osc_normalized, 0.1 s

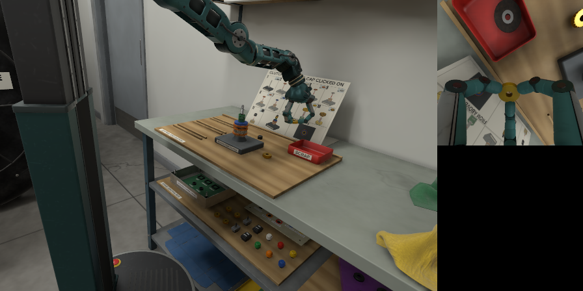R 654 172 102, 0 0 -100, -87 49 0, 29, tips 0 -24 135, 19 11 135, -20 12 136. Base. Camera 153 -738 398, 20 90 -38, 98 -19 6

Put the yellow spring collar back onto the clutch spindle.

[-0.026, -0.003, 0.019, 0.000, 0.000, 0.000, 0.80, 0.000, 0.000, 0.000, 0.000, 0.000, 0.000, 0.000, 0.000, 0.000, 0.000, 0.000, 0.000]
